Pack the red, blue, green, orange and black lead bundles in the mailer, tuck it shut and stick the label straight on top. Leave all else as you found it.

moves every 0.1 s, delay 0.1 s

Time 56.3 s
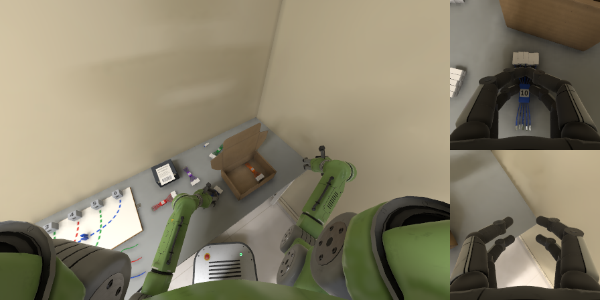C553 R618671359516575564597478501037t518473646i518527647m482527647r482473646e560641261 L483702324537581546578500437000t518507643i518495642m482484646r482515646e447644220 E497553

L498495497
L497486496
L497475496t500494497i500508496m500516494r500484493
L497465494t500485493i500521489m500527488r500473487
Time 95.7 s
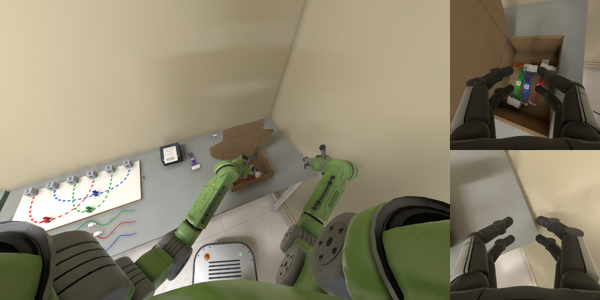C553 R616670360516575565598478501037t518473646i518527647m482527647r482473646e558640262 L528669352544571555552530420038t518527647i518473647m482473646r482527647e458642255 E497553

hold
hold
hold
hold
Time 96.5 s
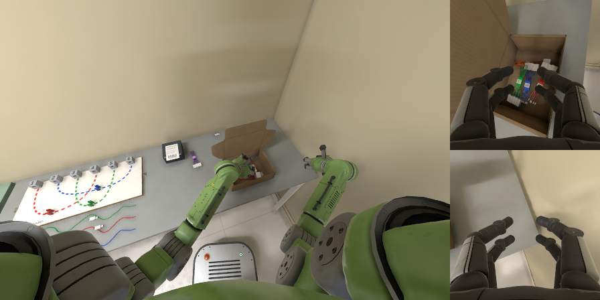C554 R617669359516575564598478501037t518473646i518527647m482527647r482473646e559640260 L529669352544571555552530420038t518527647i518473647m482473646r482527647e459642255 E497553

hold
hold
E514500
E540500
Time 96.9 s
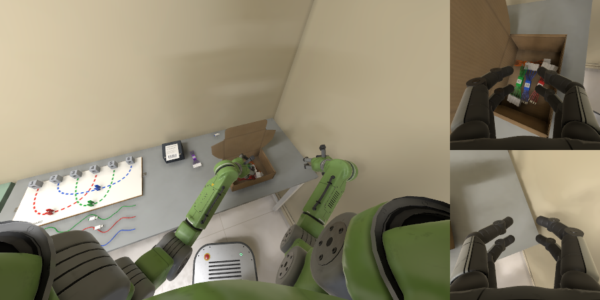C554 R618669358516575564597478501037t518473646i518527647m482527647r482473646e560640260 L529669352544571555552529420038t518527647i518473647m482473646r482527647e460642254 E497553

E567500
E580500
E571500
hold
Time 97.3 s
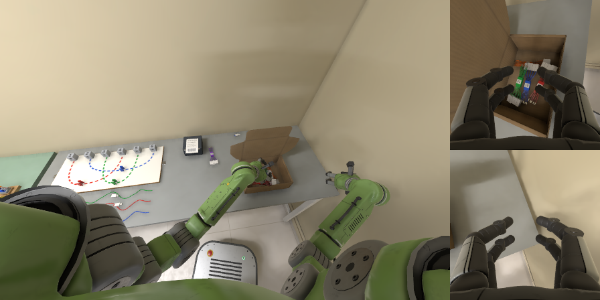C554 R647669323533575558594478475037t518473646i518527647m482527647r482473646e565640243 L560669340557571541529530409038t518527647i518473647m482473646r482527647e467642265 E512553

hold
hold
hold
hold
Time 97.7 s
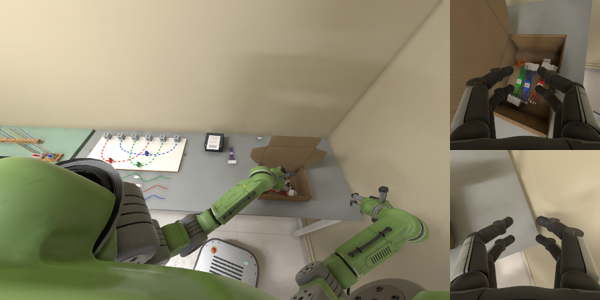C554 R656669306539575554591478465037t518473646i518527647m482527647r482473646e566640236 L572669332561571535519530406038t518527647i518473647m482473646r482527647e471642268 E519553

hold
hold
L493499501500498500500
L486499504500496499500
R499499499 L476500507500493498500
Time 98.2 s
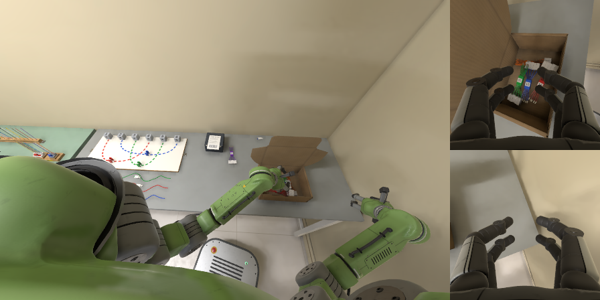C554 R656669306539575554591478465037t518473646i518527647m482527647r482473646e566640236 L569669333561571536521529407038t518527647i518473647m482473646r482527647e469642267 E519553

L467500510499490498500
L458500513499487498500
L451500515499485497500
L449500516499484497500
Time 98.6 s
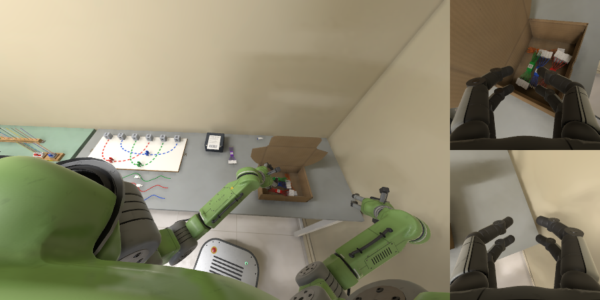C554 R657669306539575554591478465037t518473646i518527647m482527647r482473646e566640236 L552670339556569546539526412038t518527647i518473647m482473646r482527647e460643261 E519553

L449501517499484497500
L449500517500484497500
L449500516500484498500
L451500516499484498500
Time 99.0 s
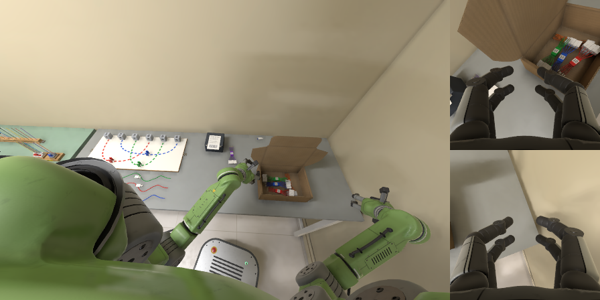C554 R657669306539575554591478465037t518473646i518527647m482527647r482473646e566640236 L529670347547568557560523423038t518527647i518473647m482473646r482527647e452642252 E519553

L453501515499485497500
L452501516499484497500
L450500516499484498500
L449500517499484498500
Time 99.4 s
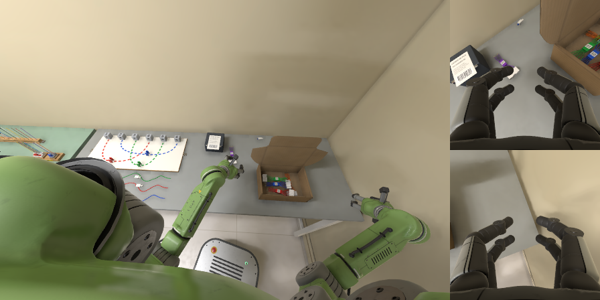C554 R657669306539575554591478465037t518473646i518527647m482527647r482473646e566640236 L508670354536567565577518439038t518527647i518473647m482473646r482527647e451641246 E519553

L449501517500484498500
L451501515500484498500
L453500512499484498500
L451500507499483498500
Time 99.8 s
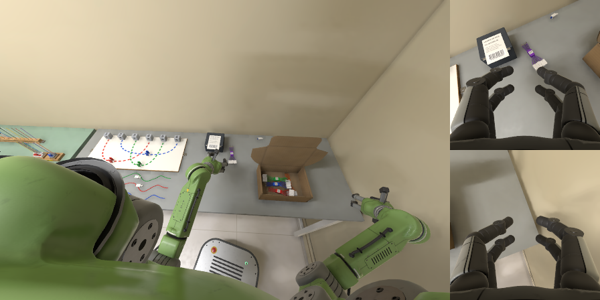C554 R657669306539575554591478465037t518473646i518527647m482527647r482473646e566640236 L486670361522567571590514458038t518527647i518473647m482473646r482527647e454641243 E519553

L449501503499482498500
L448501498500481499500
L447501494500481499500e507500490
L449501493499482499500e508501492
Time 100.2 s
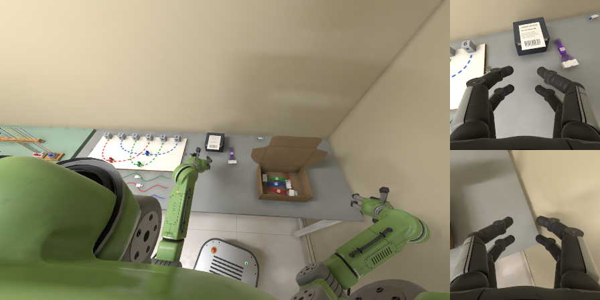C554 R657669306539575554591478465037t518473646i518527647m482527647r482473646e566640236 L463670361505567574598511484038t518527647i518473647m482473646r482527647e457640238 E519553

L451501493499482499500e509500496
L450500493499482500500e509499498
L448501493499481500500e509500502
L448501493499481499500e509501506
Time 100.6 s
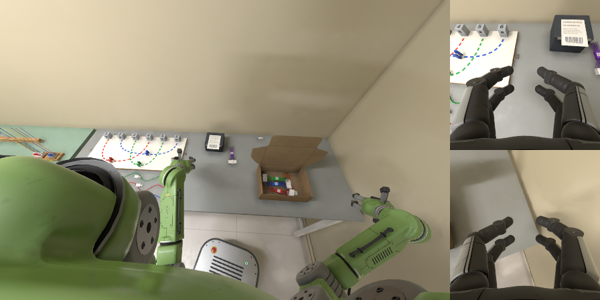C554 R657669306539575554591478465037t518473646i518527647m482527647r482473646e566640236 L441671358486569572599509511038t518527647i518473647m482473646r482527647e461639238 E519553

L447501493499481499500e507502510
L446501494499481499500e505503514
L447501494499481499500e502503517
L449501493499481499500e500503518
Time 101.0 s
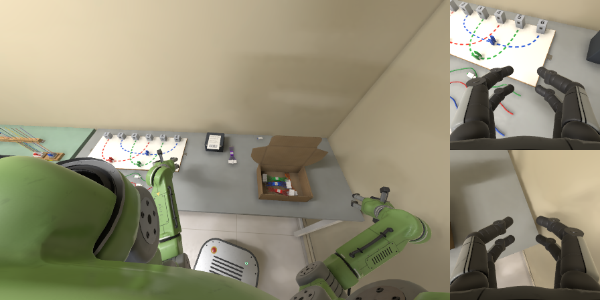C554 R657669306539575554591478465037t518473646i518527647m482527647r482473646e566640236 L417671354469570564592507537038t518527647i518473647m482473646r482527647e464641243 E519553

L450500494500482499500e497503520
L449501493499482499500e494503521
L448501491499481499500e492503523
L448500489499481499500e490502522
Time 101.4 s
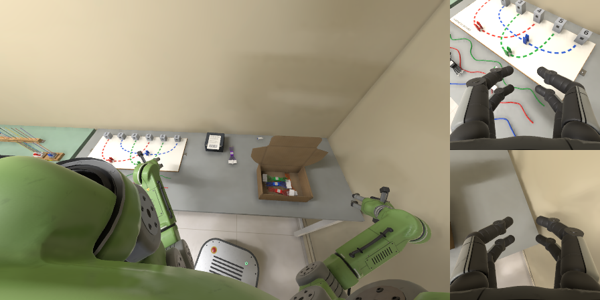C554 R657669306539575554591478465037t518473646i518527647m482527647r482473646e566640236 L395672351455571553579505561038t518527647i518473647m482473646r482527647e462642252 E519553

L449500487500482499500e488501522
L450500487500483499500e486500521
L452500486500483498500e483500521
L451500486500482498500e480499522
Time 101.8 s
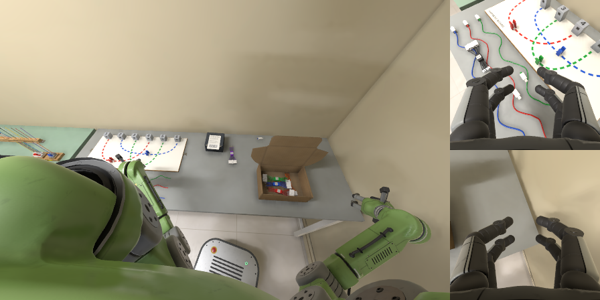C554 R657669306539575554591478465037t518473646i518527647m482527647r482473646e567640236 L373672345444573540561502580038t518527647i518473647m482473646r482527647e456642261 E519553

L449500486500482499500e477498523
L448500486500482499500e474496523
L448500485500482498500e471494524
L448500485500482498500e468492524
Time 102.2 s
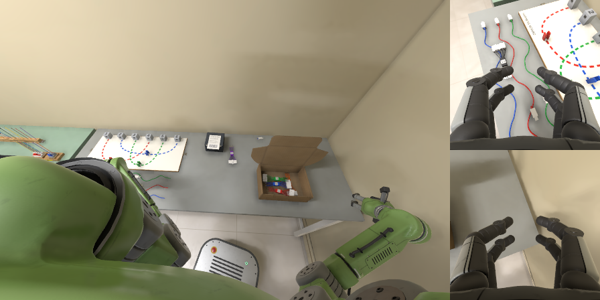C554 R657669306539575554591478465037t518473646i518527647m482527647r482473646e567640236 L351673338438575524537501593038t518527647i518473647m482473646r482527647e445640271 E519553

L450499486500483498500e466490523
L456499488500485498500
L463499489500487499500
L474499492500490500500
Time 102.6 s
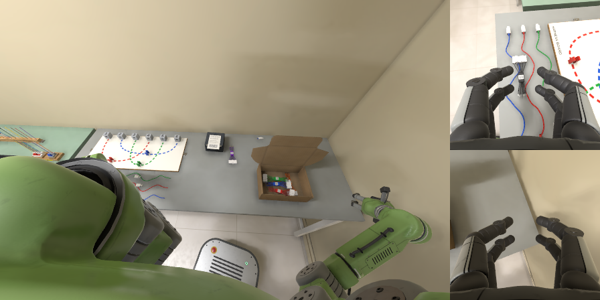C554 R657668306539575554591478465037t518473646i518527647m482527647r482473646e567640236 L331673332436576510515500599038t518527647i518473647m482473646r482527647e432636279 E519553

L484498495500494500500
L492498497
L498498498500499500500
hold
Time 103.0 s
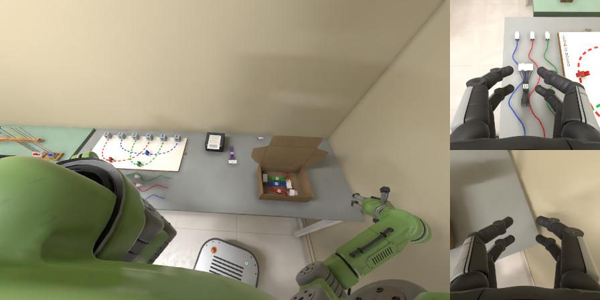C554 R657668306539575554591478465037t518473646i518527647m482527647r482473646e567640236 L327672330436577506509500600038t518527647i518473647m482473646r482527647e428634281 E519553

hold
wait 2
L501500499
hold
hold
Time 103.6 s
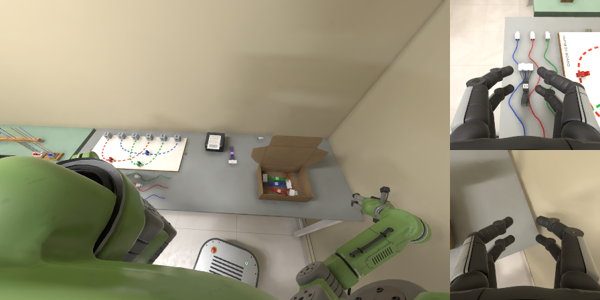C554 R657668306539575554591478465037t518473646i518527647m482527647r482473646e567640236 L327673331436577506509500600038t518527647i518473647m482473646r482527647e428634281 E519553

hold
L499505499
L498513499
L497521500
L496526501500499500500
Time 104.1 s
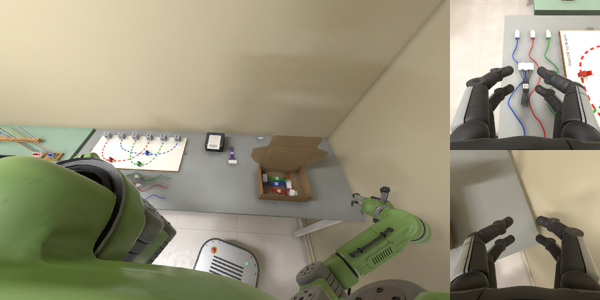C554 R657668306539575554591478465037t518473646i518527647m482527647r482473646e567640236 L326677331436577506509500600038t518527647i518473647m482473646r482527647e428634281 E519553

L495529501
L495529501
L495528501
L496526501t500497500i500503500m500503500r500497500
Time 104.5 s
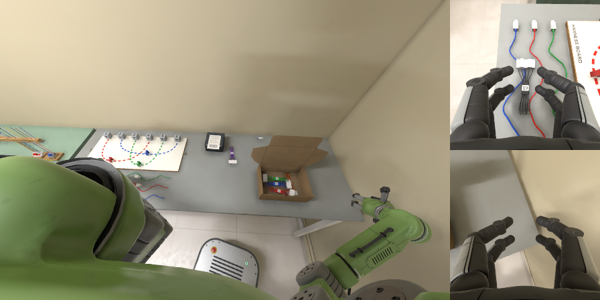C554 R657668306539575554591478465037t518473646i518527647m482527647r482473646e567640236 L324690332436577505508500600038t518527647i518473647m482473646r482527647e425634283 E519553

L497521500500499500500t500492500i500509500m500508500r500492500
L497516499t500488500i500512500m500512500r500488500
L498511500t500488500i500512500m500512500r500488500
L499507499t500497499i500505499m500505499r500495499
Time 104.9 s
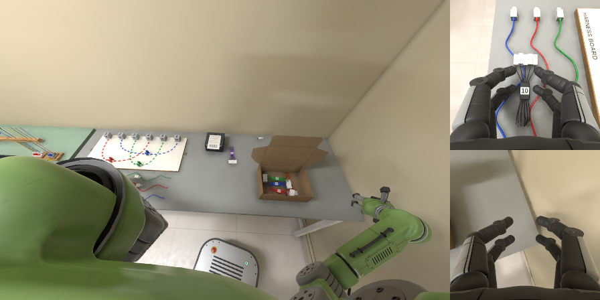C554 R657668306539575554591478465037t518473646i518527647m482527647r482473646e567640236 L322699332436577504507501600021t518518647i518481647m482481647r482519647e423634285 E519553

Lt500491496i500515494m500514494r500485494
Lt500485492i500524488m500525488r500475488
Lt500480491i500528485m500531484r500469484
Lt500486493i500519489
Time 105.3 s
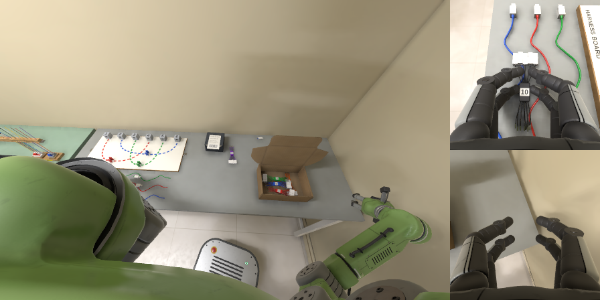C554 R657668306539575554591478465037t518473646i518527647m482527647r482473646e567640236 L322700332436577504507500600000t518508643i518496642m482485645r482515646e422633285 E519553

Lt500493497i500510495m500522490r500478490
Lt500501500i500499500m500512496r500487495
L501498499t500508503i500490504m500502500r500497500
L502494499t500507502r500497499
L503485499t500502501i500498501m500508497r500491497
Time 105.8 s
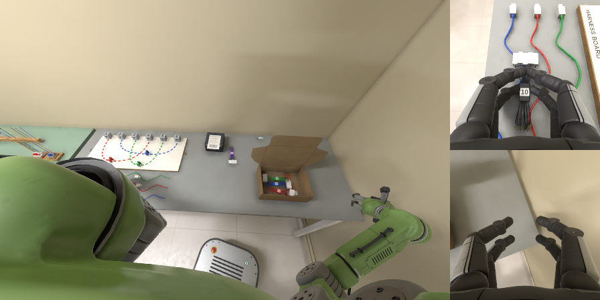C554 R657668306539575554591478465037t518473646i518527647m482527647r482473646e567640236 L322699332436577504507500600003t518511644i518492644m482484646r482516646e423634285 E519553

L505476498t500490495i500514493m500521490r500479490
L507468498t500481490i500526485m500531483r500469483
L508463498t500484492i500521488
L507469498t500491496i500513493m500526487r500474487
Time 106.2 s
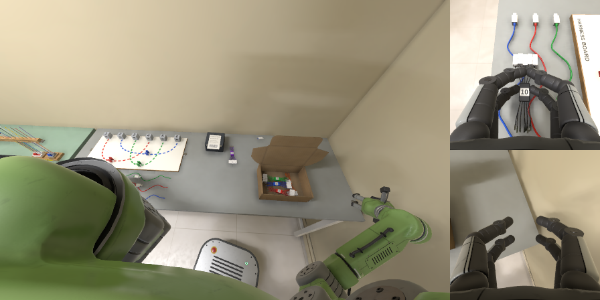C554 R657668306539575554591478465037t518473646i518527647m482527647r482473646e567640236 L325688332436577505507500600000t518507642i518497641m482485645r482515645e427634282 E519553

L505480499t500498499i500503498m500517493r500483493
L502490500t500505502i500494503m500507498r500493498
Lt500508502i500489504m500503499r500497499
Lt500507502m500503499
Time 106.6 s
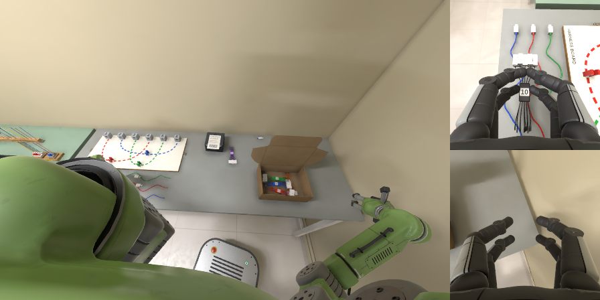C554 R657668306539575554591478465037t518473646i518527647m482527647r482473646e567640236 L326681332436577504507500600000t518510643i518494642m482484646r482515646e427634282 E519553

Lt500496498i500505497m500515494r500485494
L500499498t500485493i500520489m500526487r500474487
Lt500482492i500525486m500531484r500469484
Li500518490r500470484
